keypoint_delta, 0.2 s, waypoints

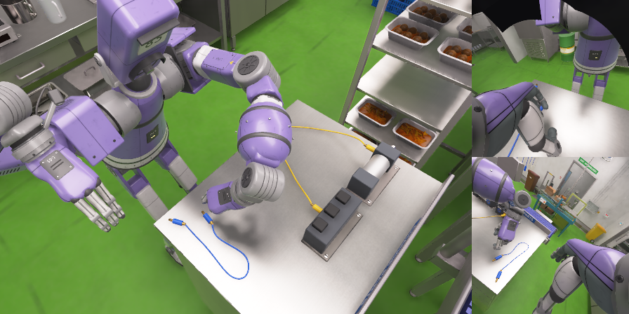R -284 535 292, 0 100 0, 79 0 -62, 96, tips 15 -12 123, 21 106 124, 4 106 125, -13 107 122. L -44 738 396, 14 93 33, 98 -18 9, 26, tips 16 -19 106, 16 -75 108, 6 -43 74, -10 -40 66. Base. Camera 1847, -3 81 58, 100 3 0

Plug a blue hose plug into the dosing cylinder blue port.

R500500500 L505508475457498528461493505t500500500i500500500m500500500r500500500
